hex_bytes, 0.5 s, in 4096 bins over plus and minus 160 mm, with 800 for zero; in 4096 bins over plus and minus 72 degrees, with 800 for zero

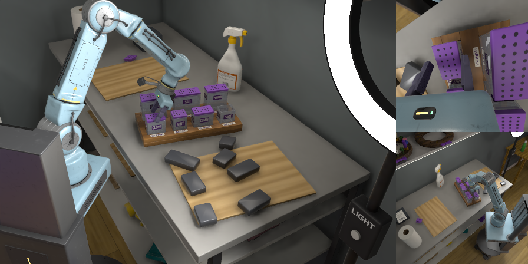R -141 828 1267, -45 88 -14, -30 0 95, 59. Base. Camera 936, 2 59 81, 100 -3 0

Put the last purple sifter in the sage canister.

9659F35347E57CD866251800800800
